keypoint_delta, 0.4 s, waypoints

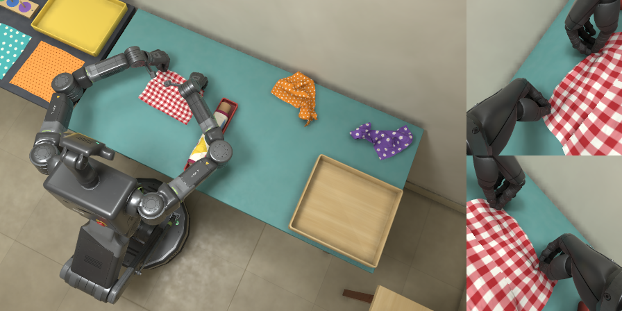R -163 1612 795, -1 100 -1, 21 1 98, 0, tips 15 45 122, 21 56 124, 4 56 124, -13 53 122, -28 55 109. L -313 1611 890, -1 100 -1, -79 -1 -62, 0, tips 15 -42 125, 21 -50 125, 4 -48 125, -13 -47 122, -28 -49 110. Base. Camera 1626, 1 96 28, 100 -1 0

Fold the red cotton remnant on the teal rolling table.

R500499500500501499500501499t500504499i500496499m500500500r500501500l500500500 L500498502499500499499500499t501484494i499508497m501503499r500500500l500500500
